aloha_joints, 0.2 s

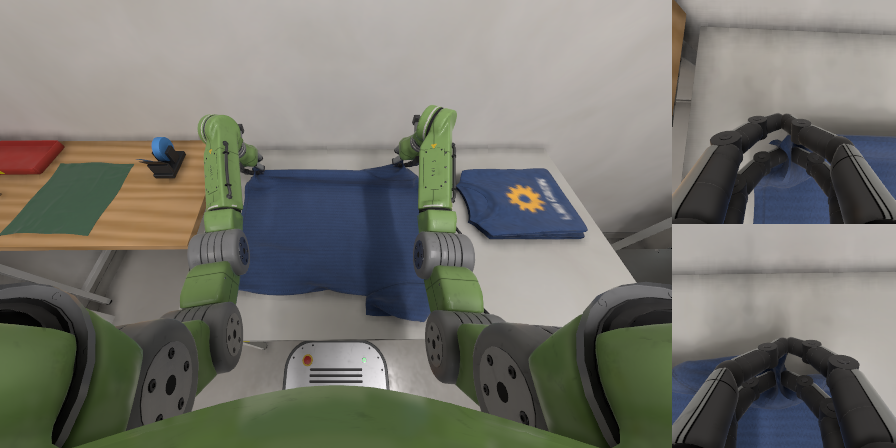R joints 4 18 48 49 151 103 -127, 716 -233 105, 49 1 -87, 2 -100 0, 0, tips 19 -1 147, 18 8 148, -18 2 146, -18 -14 145. L joints 10 21 42 47 35 -102 114, 710 289 73, 43 1 -90, 3 -100 0, 0, tips 18 2 147, 18 -7 148, -18 -3 145, -18 13 146. Torso joints 645. Base. Head 0 58. Camera 103 0 677, 53 0 -85, 0 -100 0
[0.168, 0.372, 0.732, 0.818, 0.614, -1.782, 1.992, 0.00, 0.018, 0.002, 0.147, 0.018, -0.007, 0.148, -0.018, -0.003, 0.145, -0.018, 0.013, 0.146, 0.075, 0.311, 0.832, 0.851, 2.632, 1.792, -2.220, 0.00, 0.019, -0.001, 0.147, 0.018, 0.008, 0.148, -0.018, 0.002, 0.146, -0.018, -0.014, 0.145, 0.645, 0.000, 0.000, 0.000, 0.000, 1.013]

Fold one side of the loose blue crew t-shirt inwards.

[0.175, 0.288, 0.791, 0.881, 0.633, -1.811, 2.002, 0.00, 0.018, -0.030, 0.123, 0.018, 0.038, 0.111, -0.018, 0.037, 0.113, -0.018, -0.030, 0.116, 0.081, 0.198, 0.915, 0.936, 2.606, 1.854, -2.252, 0.00, 0.019, 0.030, 0.123, 0.018, -0.037, 0.112, -0.018, -0.039, 0.112, -0.018, 0.027, 0.118, 0.645, 0.000, 0.000, 0.000, -0.002, 1.013]
